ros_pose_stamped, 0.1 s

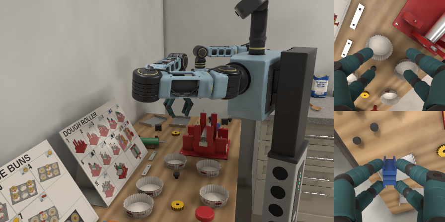R 447 -252 208, 1 0 -100, 5 100 0, 15, tips 19 -15 131, 19 16 131, -19 16 131, -19 -15 131. L 316 160 220, 0 -1 -100, -59 -81 1, 44, tips 19 30 131, 19 -30 131, -19 -30 131, -19 30 131. Base. Camera -318 1113 612, 56 -77 -32, -81 -58 -2
right_pose: {position: {x: 0.4472, y: -0.2521, z: 0.2080}, orientation: {x: 0.026, y: 1.000, z: -0.001, w: 0.005}}
right_gripper: {position: 0.0150}
right_thumb: {thumb_x: 0.0188, thumb_y: -0.0152, thumb_z: 0.1309}
right_index: {index_x: 0.0186, index_y: 0.0160, index_z: 0.1309}
right_middle: {middle_x: -0.0186, middle_y: 0.0157, middle_z: 0.1308}
right_ring: {ring_x: -0.0186, ring_y: -0.0155, ring_z: 0.1310}
left_pose: {position: {x: 0.3165, y: 0.1600, z: 0.2199}, orientation: {x: 0.951, y: -0.310, z: 0.001, w: 0.006}}
left_gripper: {position: 0.0438}
left_thumb: {thumb_x: 0.0186, thumb_y: 0.0301, thumb_z: 0.1309}
left_index: {index_x: 0.0186, index_y: -0.0299, index_z: 0.1307}
left_middle: {middle_x: -0.0186, middle_y: -0.0297, middle_z: 0.1307}
left_ring: {ring_x: -0.0186, ring_y: 0.0301, ring_z: 0.1312}
base: {forward: 0.0000, left: 0.0000, turn_left: 0.000}

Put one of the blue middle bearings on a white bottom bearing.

right_pose: {position: {x: 0.3958, y: -0.1949, z: 0.2416}, orientation: {x: -0.048, y: 0.999, z: -0.004, w: -0.001}}
right_gripper: {position: 0.0001}
right_thumb: {thumb_x: 0.0188, thumb_y: -0.0116, thumb_z: 0.1296}
right_index: {index_x: 0.0186, index_y: 0.0105, index_z: 0.1285}
right_middle: {middle_x: -0.0186, middle_y: 0.0093, middle_z: 0.1286}
right_ring: {ring_x: -0.0186, ring_y: -0.0092, ring_z: 0.1288}
left_pose: {position: {x: 0.3306, y: 0.2125, z: 0.2286}, orientation: {x: 0.975, y: -0.222, z: 0.000, w: 0.001}}
left_thumb: {thumb_x: 0.0186, thumb_y: 0.0295, thumb_z: 0.1307}
left_middle: {middle_x: -0.0186, middle_y: -0.0300, middle_z: 0.1307}
left_ring: {ring_x: -0.0186, ring_y: 0.0302, ring_z: 0.1312}
base: {forward: 0.0000, left: 0.0001, turn_left: -0.001}
